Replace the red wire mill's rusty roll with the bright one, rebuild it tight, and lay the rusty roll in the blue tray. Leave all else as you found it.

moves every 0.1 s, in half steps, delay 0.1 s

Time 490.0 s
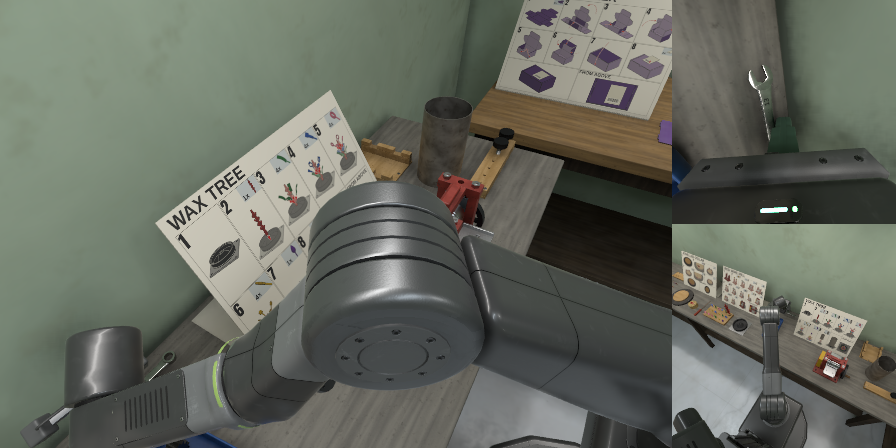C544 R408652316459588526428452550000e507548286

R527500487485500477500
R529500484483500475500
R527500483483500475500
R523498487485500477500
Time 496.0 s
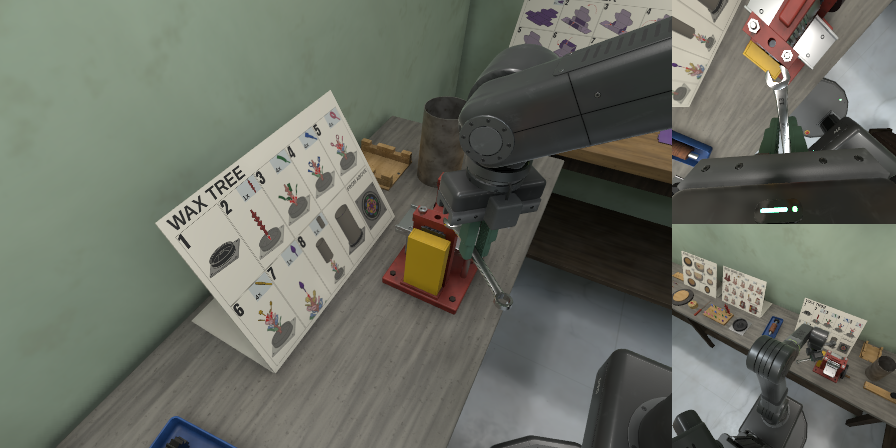C544 R547605343499600500595501530013e596487291

R525526513502482498500
R508526506
R502516500
hold
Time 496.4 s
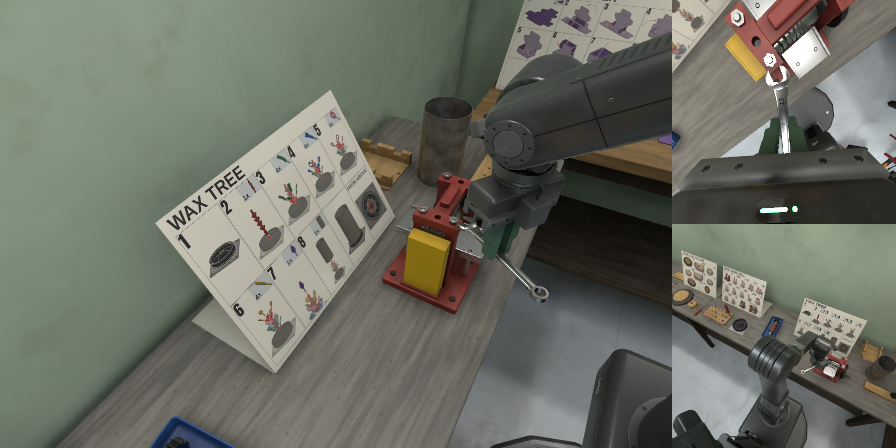C544 R552610346500600500591500541013e593487294

R500500500
hold
hold
hold
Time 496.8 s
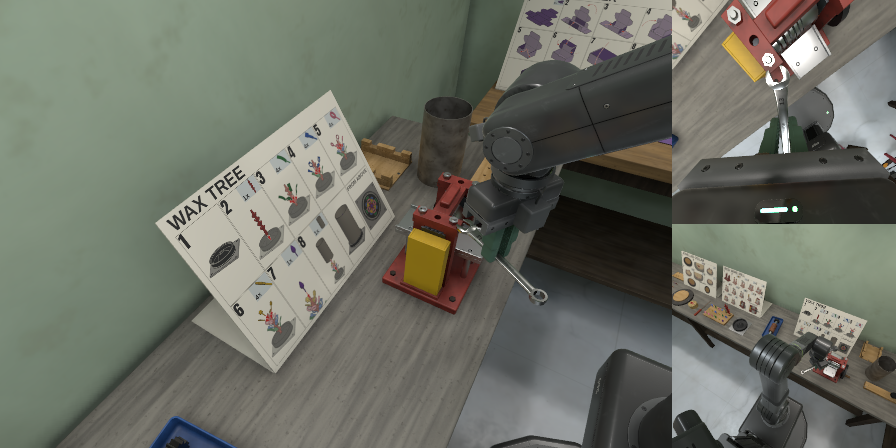C544 R552611346500600500591500541013e593487294

hold
hold
R500500498
R498500498
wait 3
R498498500500502500500
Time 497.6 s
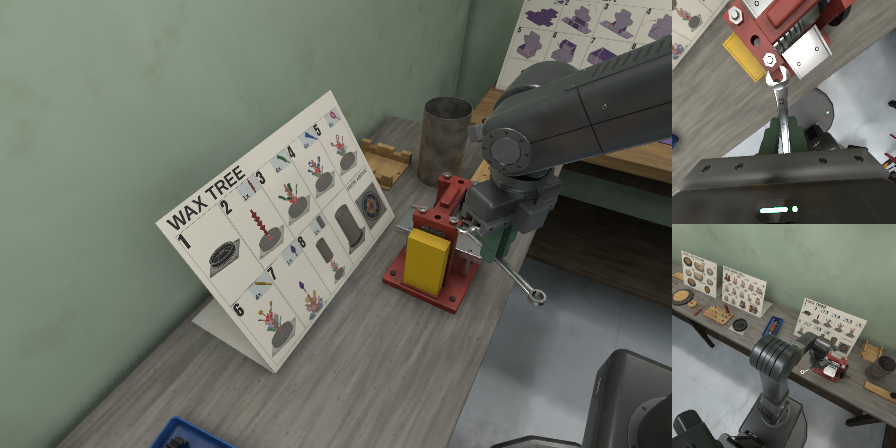C544 R552611346500600500591500541013e593487294

R494498500500506500500
R492500502500506500500
R492500506
R492500508
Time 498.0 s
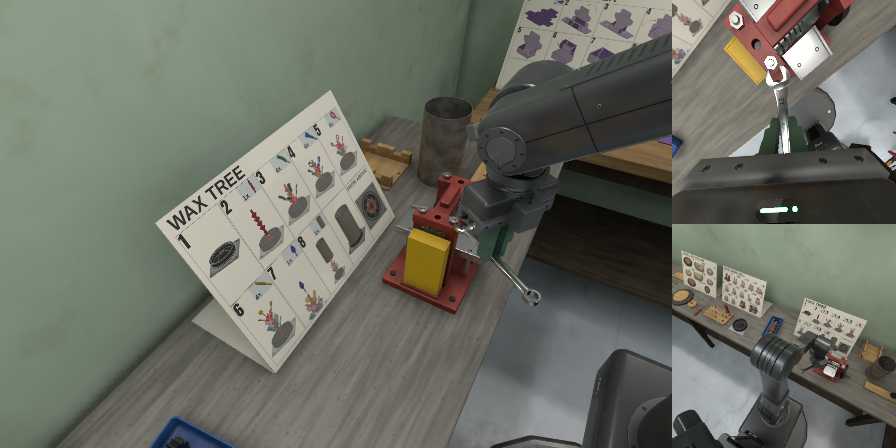C544 R551611346500600500593500538013e592487295

R493498510
R491498515500498502500
R493500510
R494500508
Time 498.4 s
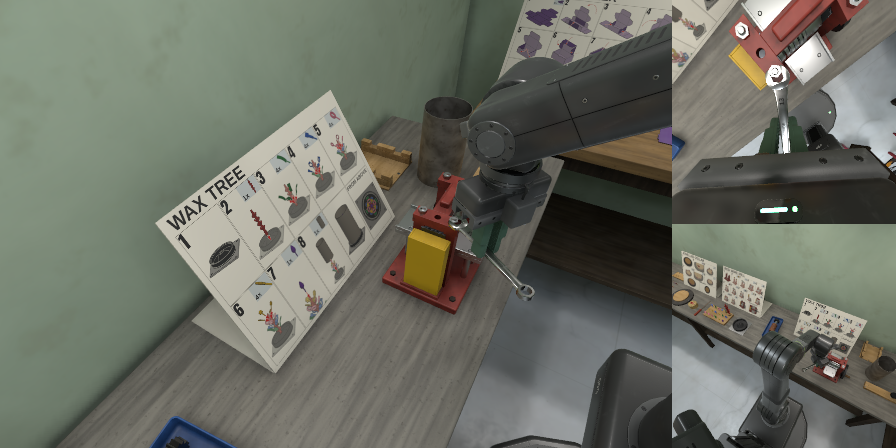C544 R549611348500600499592501539013e590488296

hold
R500498500
hold
R500498500502498500500
hold
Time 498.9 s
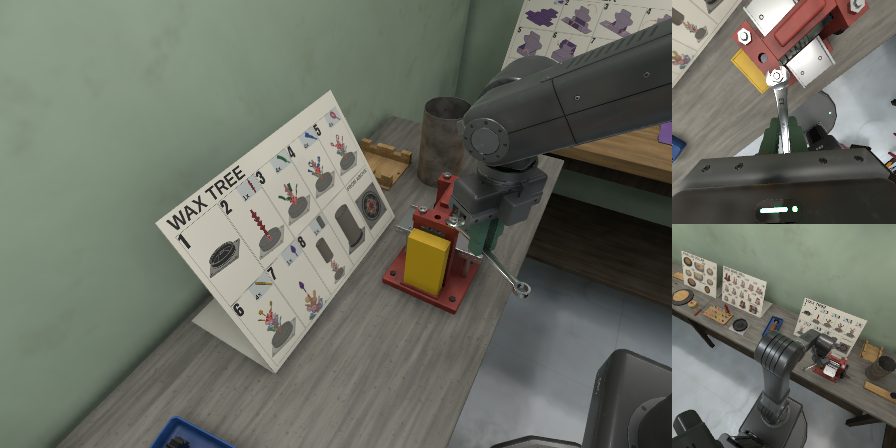C544 R548611349500600500592500539013e590488297

hold
R492500496500516500500
R484500493500532500500
R478500493500540500500
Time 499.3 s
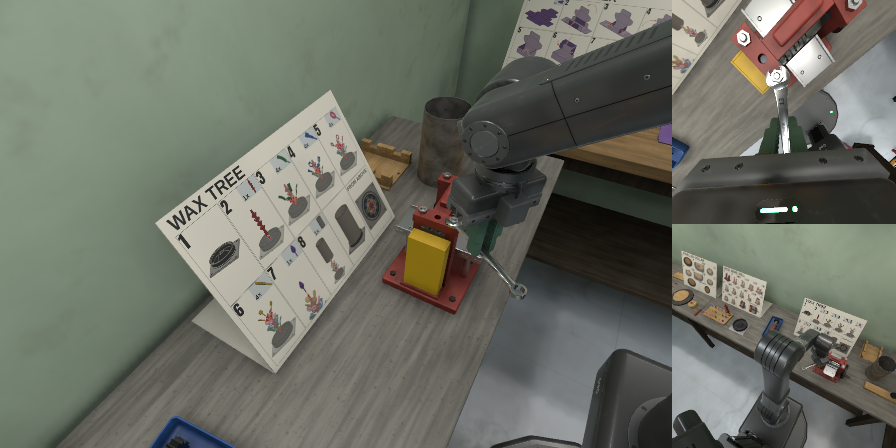C544 R547611348500600500596500528013e589488297

R478500493500540502500
R476500495500540502500
R476498497498540502500
R476498499498540502500
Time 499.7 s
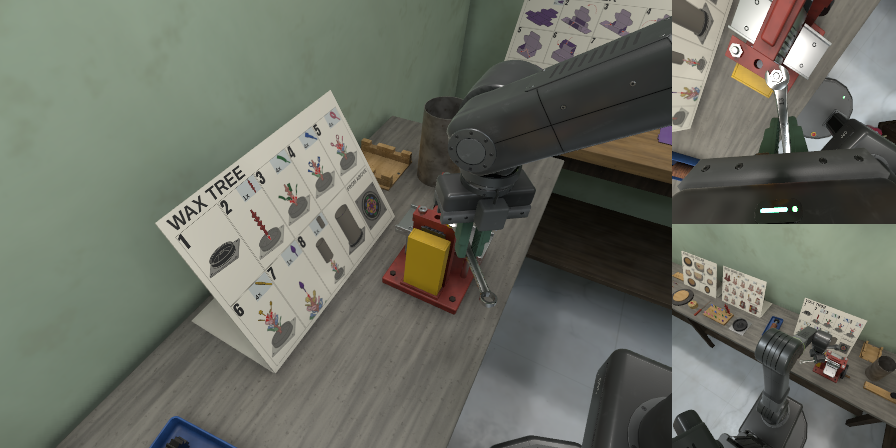C544 R542611347500600500600500499013e587488297

R476500501500540502500
R474500503500540502500
R472498505500542502500
R474498507500540502500
